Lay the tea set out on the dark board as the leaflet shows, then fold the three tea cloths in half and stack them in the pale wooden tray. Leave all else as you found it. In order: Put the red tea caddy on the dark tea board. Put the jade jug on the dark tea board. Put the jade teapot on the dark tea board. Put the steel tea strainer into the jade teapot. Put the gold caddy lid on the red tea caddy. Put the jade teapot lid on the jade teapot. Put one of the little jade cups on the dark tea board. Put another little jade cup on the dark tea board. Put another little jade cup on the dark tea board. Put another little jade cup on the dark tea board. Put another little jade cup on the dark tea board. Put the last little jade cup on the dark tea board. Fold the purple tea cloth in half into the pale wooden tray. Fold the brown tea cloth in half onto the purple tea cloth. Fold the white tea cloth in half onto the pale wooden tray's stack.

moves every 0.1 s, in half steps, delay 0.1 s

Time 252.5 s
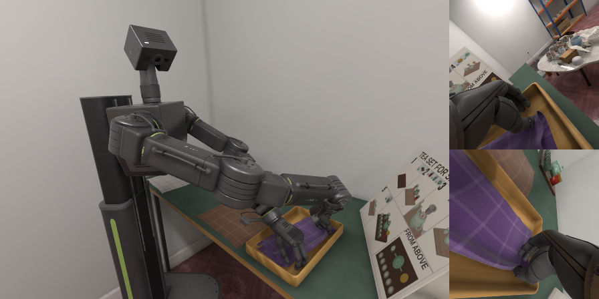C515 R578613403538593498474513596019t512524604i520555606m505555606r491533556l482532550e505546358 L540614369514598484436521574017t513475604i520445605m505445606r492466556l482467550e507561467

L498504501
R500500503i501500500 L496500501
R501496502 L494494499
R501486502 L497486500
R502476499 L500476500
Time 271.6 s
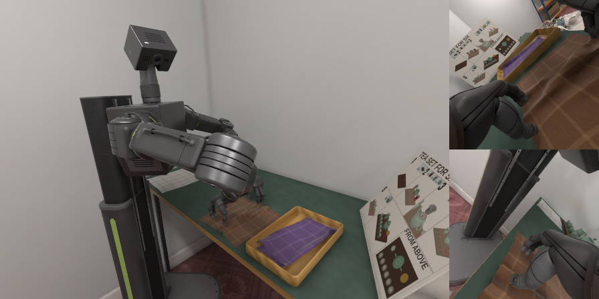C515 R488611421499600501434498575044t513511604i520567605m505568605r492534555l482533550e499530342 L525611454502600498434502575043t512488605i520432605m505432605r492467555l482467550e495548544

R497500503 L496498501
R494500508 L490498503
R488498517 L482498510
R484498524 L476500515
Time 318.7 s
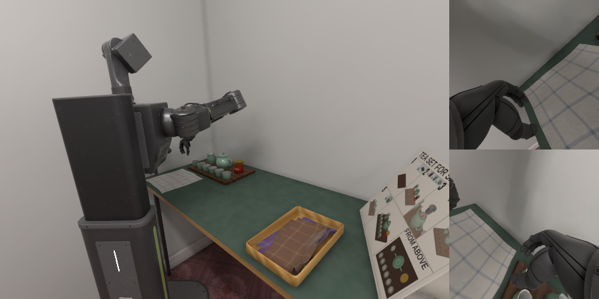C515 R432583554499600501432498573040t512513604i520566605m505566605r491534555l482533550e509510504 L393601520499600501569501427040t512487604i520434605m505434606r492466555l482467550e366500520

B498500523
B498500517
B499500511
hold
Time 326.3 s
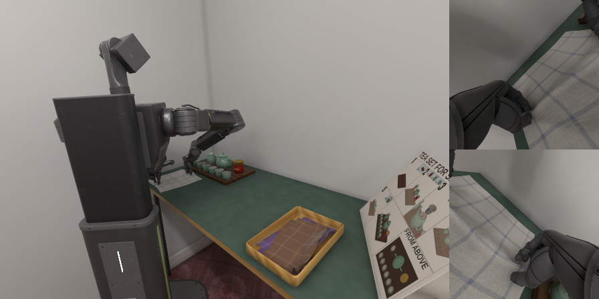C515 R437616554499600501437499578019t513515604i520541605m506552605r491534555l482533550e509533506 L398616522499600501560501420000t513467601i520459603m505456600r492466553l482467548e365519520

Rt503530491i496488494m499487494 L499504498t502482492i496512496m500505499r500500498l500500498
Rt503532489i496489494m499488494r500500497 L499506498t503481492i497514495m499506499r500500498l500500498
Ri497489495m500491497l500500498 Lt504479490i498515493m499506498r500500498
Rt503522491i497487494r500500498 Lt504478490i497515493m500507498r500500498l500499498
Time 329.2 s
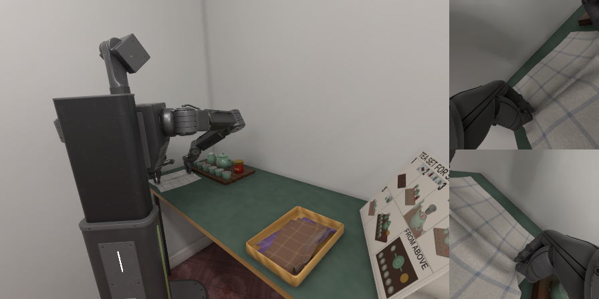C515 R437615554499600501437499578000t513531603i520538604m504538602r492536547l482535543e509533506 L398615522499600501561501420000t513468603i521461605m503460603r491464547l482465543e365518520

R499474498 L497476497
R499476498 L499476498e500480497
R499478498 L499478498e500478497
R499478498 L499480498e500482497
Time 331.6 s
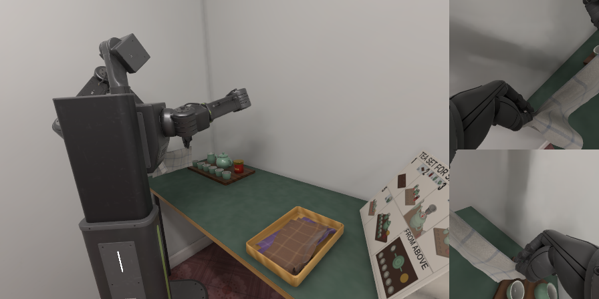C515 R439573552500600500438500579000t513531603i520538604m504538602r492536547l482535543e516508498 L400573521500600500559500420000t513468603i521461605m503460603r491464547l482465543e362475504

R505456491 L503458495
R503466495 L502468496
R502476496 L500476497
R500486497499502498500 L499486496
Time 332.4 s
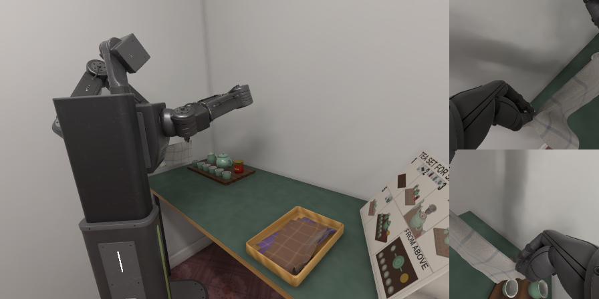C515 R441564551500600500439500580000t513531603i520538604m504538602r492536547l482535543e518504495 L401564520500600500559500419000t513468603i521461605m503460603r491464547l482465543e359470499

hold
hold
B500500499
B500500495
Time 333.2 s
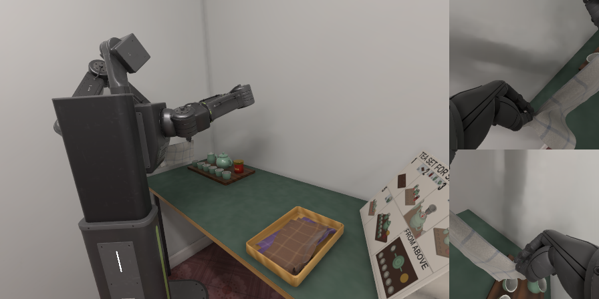C515 R444564550500600500442500581000t513531603i520538604m504538602r492536547l482535543e520504492 L404564520500600500556500417000t513468603i521461605m503460603r491464547l482465543e361470501

B503500463
B504499457
B504499451
B505500446
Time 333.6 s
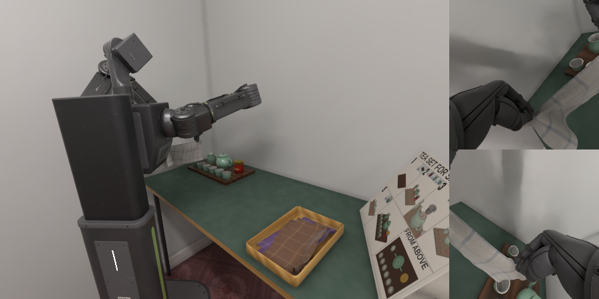C515 R458564547500600500451500587000t513531603i520538604m504538602r492536547l482535543e527504481 L414564522500600500547500412000t513468603i521461605m503460603r491464547l482465543e370470507

B505500441
B505499437
B505499433
B506499429
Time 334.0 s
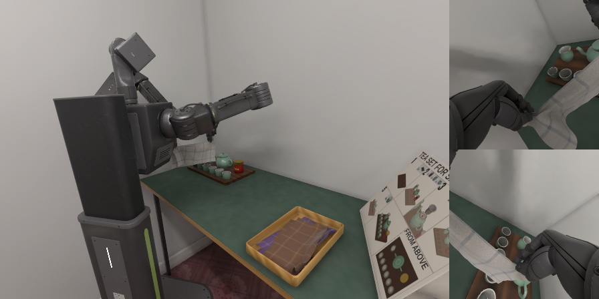C515 R481564537500600500470500595000t513531603i521538604m504538602r492536547l482535543e536504455 L434564521500600500528500404000t513468603i521461605m503460603r491464547l482465543e389470517

B507499425
R499500498 B507499422
B507499420
Ri494487493 B507499418
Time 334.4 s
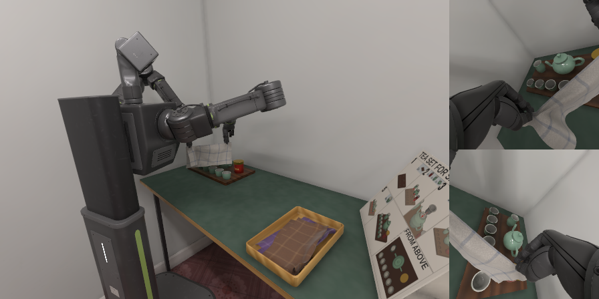C515 R502564523500600500489500599000t513531603i521538604m504538602r492536547l482535543e540504435 L452564517500600500508500400000t512467603i521461605m503460603r491464547l482465543e405470521

B507499417
B507499416
B507499415
B507499415
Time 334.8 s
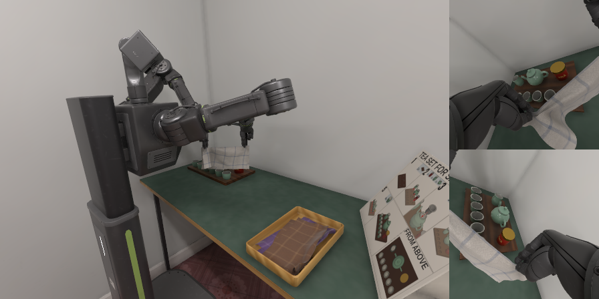C515 R526564497500600500517500598000t513532603i520539604m504538602r492536547l482535543e536504398 L476564505500600500480500402000t512467603i521461605m503460603r491464547l482465543e436470522

B507499416
B507499417
B507499418
B507499421
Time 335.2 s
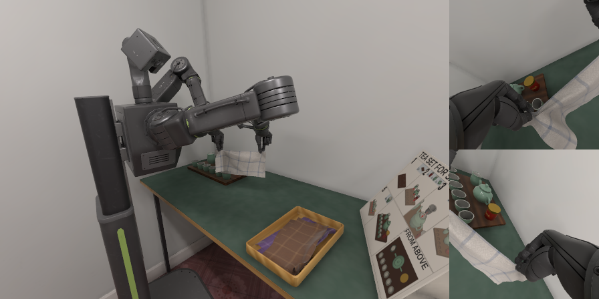C515 R538564472500600500539500592000t513532603i520539604m504538602r492536547l482535543e529504377 L492564491500600500459500409000t512467603i521461605m503460603r491464547l482465543e453470517

B506500424
B506500427
B506499430
B506499434
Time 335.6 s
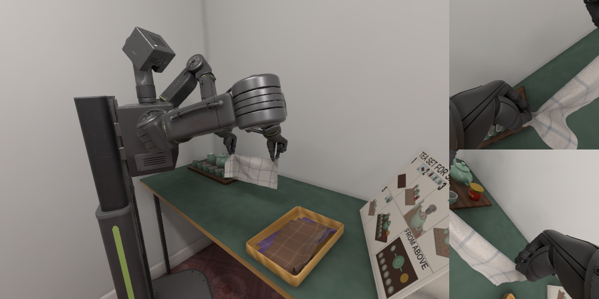C515 R545564444500600500559500581000t513532603i520539605m504538602r492536547l482535543e514504353 L505564473500600500439500421000t512467603i521461605m503460603r491464547l482465543e473470508

B505499438
R498498501 B505499443
B504500448
B504500453
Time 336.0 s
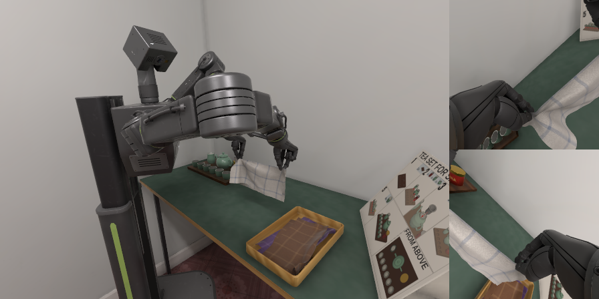C515 R546564417500600500575500566000t513532603i520539605m504538602r492536547l482535543e495504334 L513564454500600500424500435000t512467603i521461605m503460603r491464547l482465543e490470494

B503500459
B503500466
B503500472
B502499477
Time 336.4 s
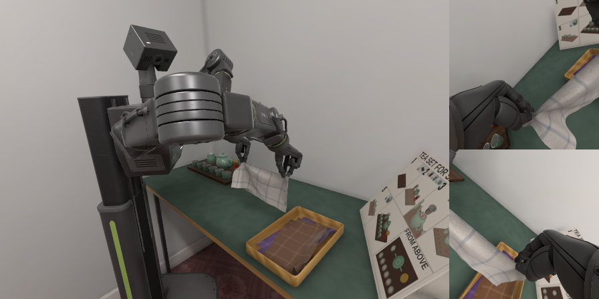C515 R544564403500600500582500557000t514532603i520539605m504538602r492536547l482535543e484504327 L515564443500600500417500445000t512467603i521461605m503459603r491464547l482465543e497470486

B501500484
B501500491
hold
hold
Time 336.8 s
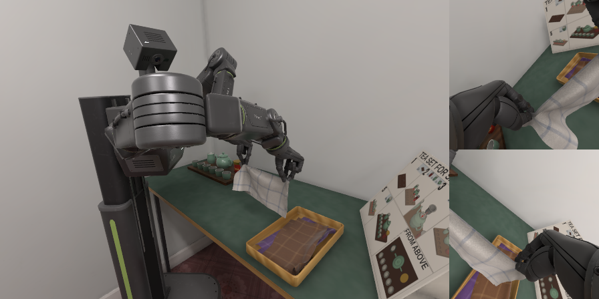C515 R543564398500600500584500554000t514532603i520539605m504538602r492536547l482535543e481504325 L516564439500600500414500448000t512467603i521461605m503459603r491464547l482465543e499470484

hold
hold
hold
hold
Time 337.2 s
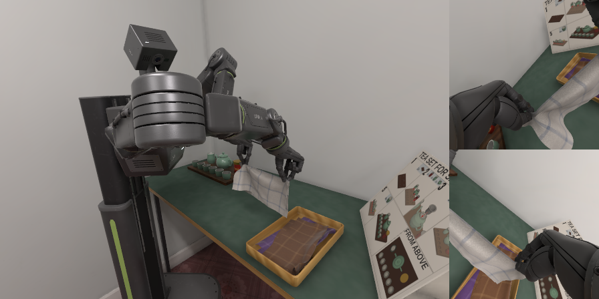C515 R543564398500600500584500554000t514532603i520539605m504538602r492536547l482535543e481504325 L516564440500600500414500448000t512467603i521461605m503459603r491464547l482465543e499470483

hold
hold
hold
hold
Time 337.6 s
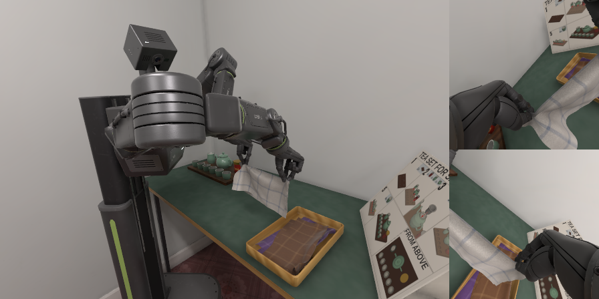C515 R543564398500600500584500554000t514532603i520539605m504538602r492536547l482535543e481504325 L516564439500600500414500448000t512467603i521461605m503459603r491464547l482465543e499470483

hold
hold
hold
hold
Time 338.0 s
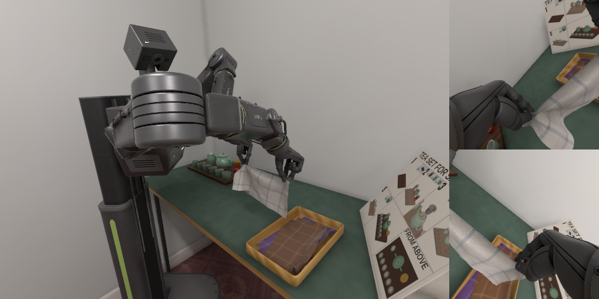C515 R543564398500600500584500554000t514532603i520539605m504538602r492536547l482535543e481504325 L516564439500600500414500448000t512467603i521461605m503459603r491464547l482465543e499470483

hold
hold
hold
hold
hold
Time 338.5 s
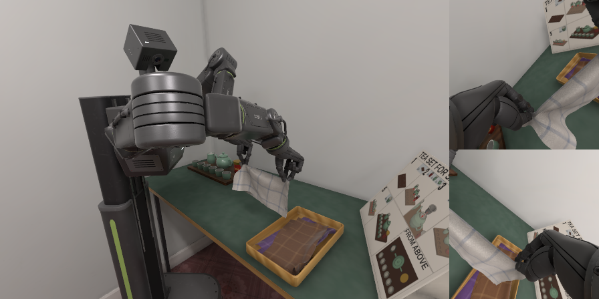C515 R543564398500600500584500554000t514532603i520539605m504538602r492536547l482535543e481504325 L516564439500600500414500448000t512467603i521461605m503459603r491464547l482465543e499470483

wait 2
R496500501500504500500 L501500504500504500500
R493500501500508500500 L504500507500508500500
R487502497500514500500 L507502512500514500500
R483504496500518500500 L511504514500518500500
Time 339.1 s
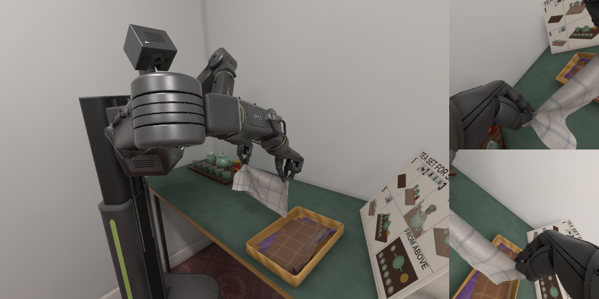C515 R543564398500600500585500552000t514532603i520539605m504538602r492536547l482535543e481504325 L516564440500600500414500450000t512467603i521461605m503459603r491464547l482465543e499470484

R478506495499526498500 L517506517500524500500
R473506496500530500500 L521508519500530500500
R472506497500534500500 L522508521499532498500
R472508497500534500500 L524508519499534498500e512516552
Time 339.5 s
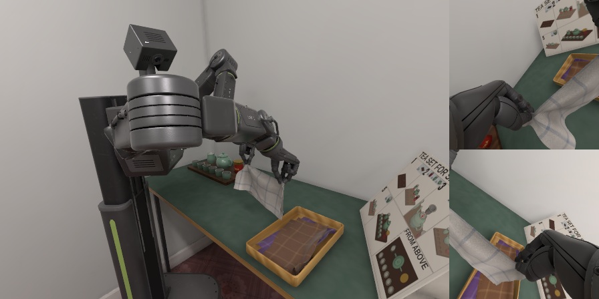C515 R540565397500600500591500541000t514532603i520539605m504538602r492536547l482535543e480505324 L519565442500600500408500461000t512467603i521461605m503459603r491464547l482465543e500470489

R470508499499534498500 L525508518500534500500e519528560
R469508500499534498500 L527510517500534500500e519530560
R467508501500534500500 L527508517500534500500
R468508503500534500500 L527508514499534498500
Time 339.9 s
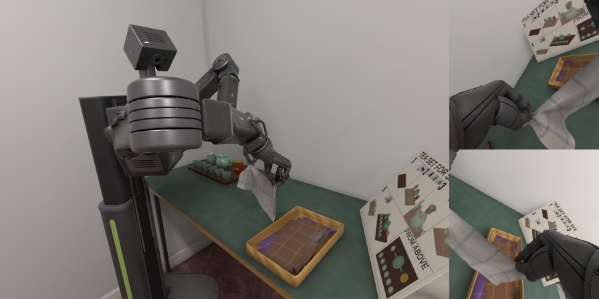C515 R535567396500600500598500522000t514532603i520539605m504538602r492536547l482535543e480506324 L524566444500600500402500480000t512467603i521461605m503459603r491464547l482465543e503474498

R468508503500534500500 L526508512499534498500
R467508504498534501500e522490521 L526508510499534498500e507526549
R467508507498534501500e526478528 L528508508500534500500e510538556
R468508508498534501500e529468535 L528508508500534500500e513548562
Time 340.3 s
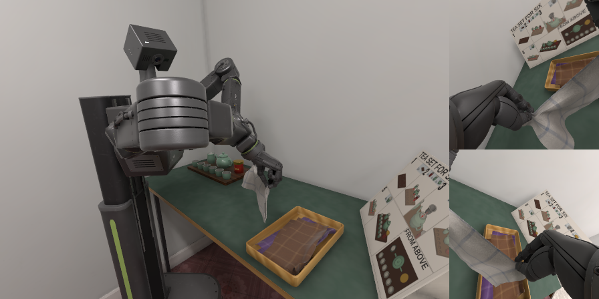C515 R529568397500600501600500499000t514532603i520539605m504538602r492536547l482535543e484504327 L529568446500600500400500502000t512466603i521461605m503459603r491464547l482465543e504478508

R469508510498534501500e530462543 L529508507499534498500e513552562
R468508511500534500500e532458548 L528508505499534498500e510554559
R468508511499534498500e535456554 L528508503499534498500e508552553
R466508512499534498500e534458560 L527508501499534498500e505542540
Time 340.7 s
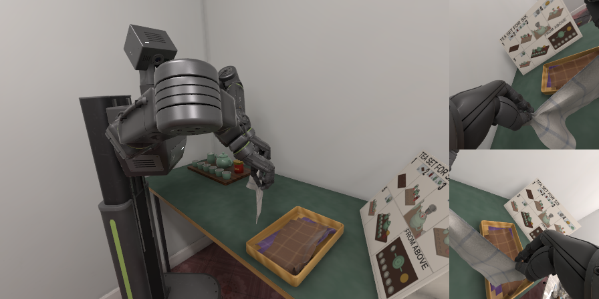C515 R525570398500600501598500482000t514532603i520539605m504538602r492536547l482535543e488500332 L534570447500600500402500519000t512466603i521461605m503459603r491464547l482465543e506485515

R469508513498534501500e533452568 L527508498499534498500e501530530
R469508516498534501500e530448577 L526508497499534498500e502530527
R472508516498536501500e526446582 L526508494500534500500e505536525
R470508517500536500500e523450585 L526508494499534498500
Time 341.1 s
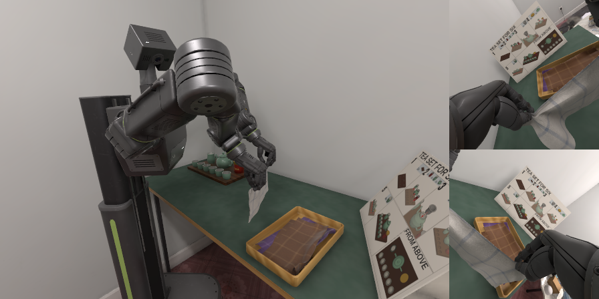C515 R520571400500600500593500463000t514532603i520539605m504537602r492536547l482535543e493492342 L538571446500600500408500538000t512466603i521461605m503459603r491464547l482465543e507490521

R471508519500536500500m500493496e522458580 L526508491499534498500
R471508519500534500500t502523489e520464580 L525506490499534498500e506522508
R471508519498534501500e515468581 L524506485500534500500e509528505
R474510519498532501500i494485492e512472581 L523508484500534500500t505476488
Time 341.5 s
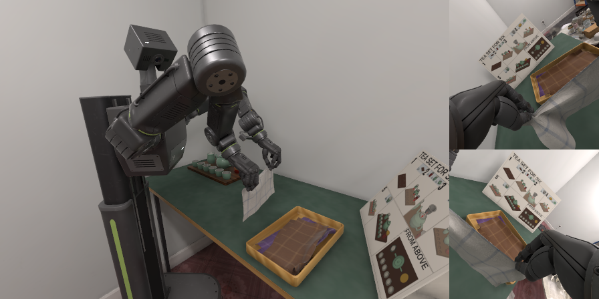C515 R515573404500600500582500443000t514532603i520540605m504537602r492536547l482535543e498483360 L543573445500600500418500557000t511466603i521461605m503459603r491464547l482465543e508496524

R477520519500530500500e512480581 L520520486499530498500
R482530515500526500500e514490577 L515532487499526498500
R485544507500520500500e520510561 L511546485499520498500m501510494
R492552496500514500500t502524488m499492495e525528539 L510552481500514500500
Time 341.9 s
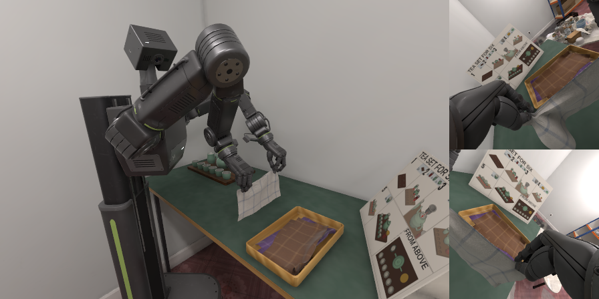C515 R512576407500600500572500431000t514532603i520539605m504537602r492536547l482535543e500481370 L546576443500600500428500569000t511466603i521461605m503459603r491464547l482465543e509498523

R502552483500510500500e523536515 L515552472500510500500
R511546470500508500500e518532493 L522544461500508500500
R521534459m499492495 L529532453
R529524450 L532522448
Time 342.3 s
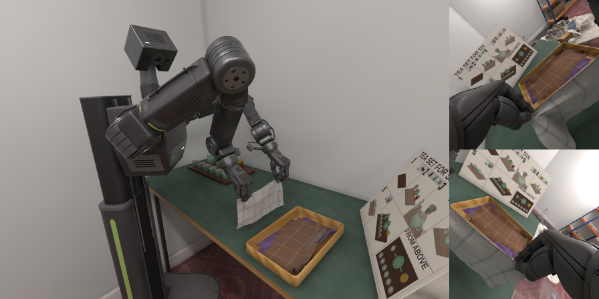C515 R512585405500600500567500425000t515532603i521540605m505537602r492536547l482535543e504485374 L549585438500600500433499575000t512466603i521461605m506458604r491464547l482465543e513504518

R533518446 L533516446
R535516445 L536514447
R535518448 L535520448
R534524451 L537526451m498511494
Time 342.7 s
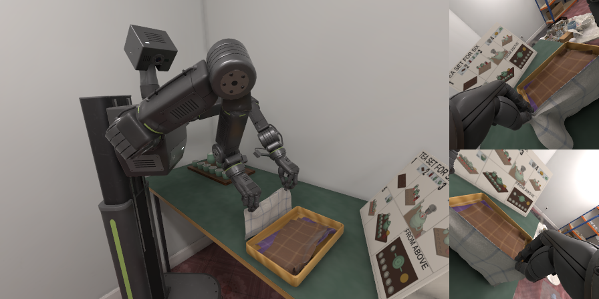C515 R517589397500600500566500425000t514532603i521540605m504537602r492536547l482535543e503487367 L555588429499600500434499575000t512466603i521461605m506458604r491464547l482465543e517507508

R534532456e503534453 L534534456
R532540460e506550448 L533538462
R529540466e506554451 L527540467e512556464
R524538470e504550461 L524536472e509562477
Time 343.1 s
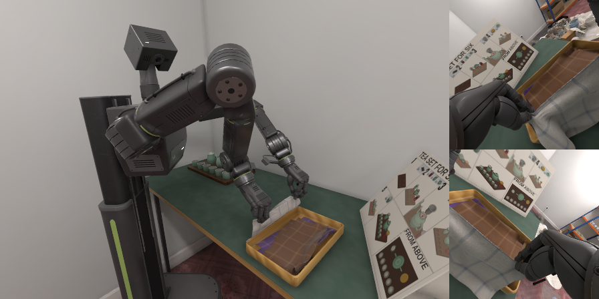C515 R523594389500600500566500425000t514532603i521540605m504537602r492536547l482535543e503492360 L561594422499600500434499575000t512466603i521461605m506458604r491464547l482465543e520512499

R518528477e501538470 L517528480e504558486
R511520485e501526476 L513520487e502544490
hold
hold
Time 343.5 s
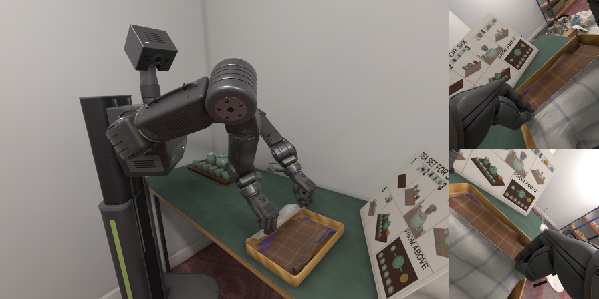C515 R527599384500600500566500425000t514532603i521540605m504537602r492536547l482535543e504499354 L564599417499600500434499575000t512466603i521461605m506458604r491464547l482465543e521521496

hold
hold
R500502497 L500502500499500498500
R503504495 L503504497e498518501
R506506492 L506506492499500498500e501528494
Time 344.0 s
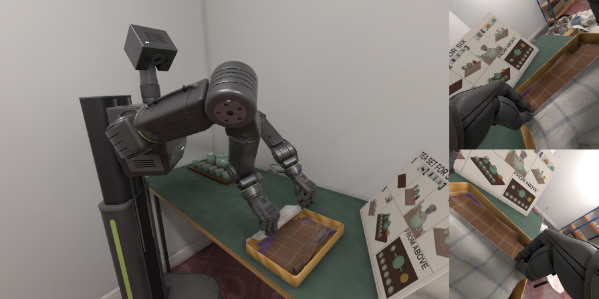C515 R527600384500600500566500425000t514532603i521540605m504537602r492536547l482535543e504500353 L565600417500600500434500575000t512466603i521461605m506458604r491464547l482465543e521522495

R508510488e498514486 L509510490499500498500e499532493
R513514484e496520480 L513514484497500497500
R516516482e495524475 L514516483496500495500
R517518480e495524475 L517518480
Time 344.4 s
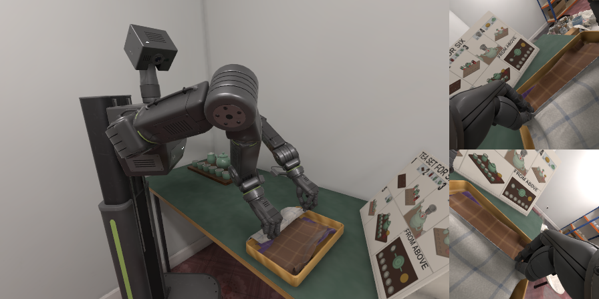C515 R529602382500600500566500425000t514532603i521540605m504537602r492536547l482535543e503502351 L567601415501600499434501575000t512466603i521461605m506458604r491464547l482465543e521527494

R519518479 L517518480496500495500
R518516477 L517518480
R518516477 L517516480496500495500
R519514476e493518480 L519514479
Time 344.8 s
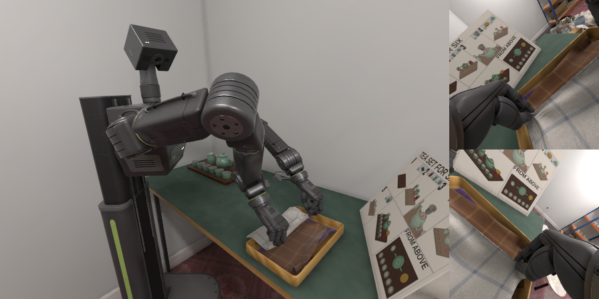C515 R532605378500600500566500425000t514532603i521540605m504537602r492536547l482535543e502505348 L570605411502600497434504575000t512466603i521461605m506458604r491464547l482465543e520531490

R519514476e493520480 L521512478
R519512476e491520476 L519512476
R519512476e491520476 L519512476
R521510475e491522479 L521510475
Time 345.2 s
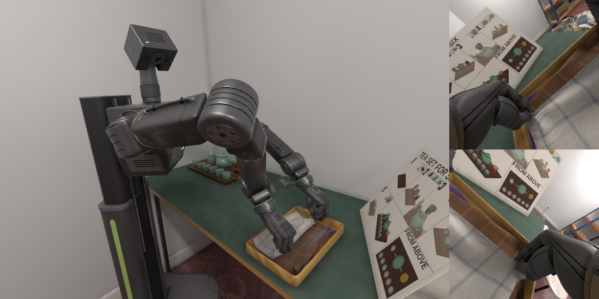C515 R536608374500600500566500425000t514532603i521540605m504537602r492536547l482535543e501508345 L574607407503600496434505575000t512466603i521461605m506458604r491464547l482465543e520534484

R522508476e489522478 L521508478
R519508479e489522478 L519508479
R516506482e490520482 L516506484e485536466
R511504485e492520484 L511506488
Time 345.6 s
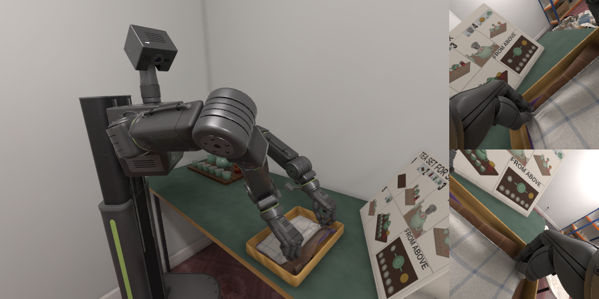C515 R540609370500600500566500425000t514532603i521540605m504537602r492536547l482535543e499512341 L577609403503600496434505575000t512466603i521461605m506458604r491464547l482465543e518539477

R508504491e492518484 L508504494
hold
R500500497
hold
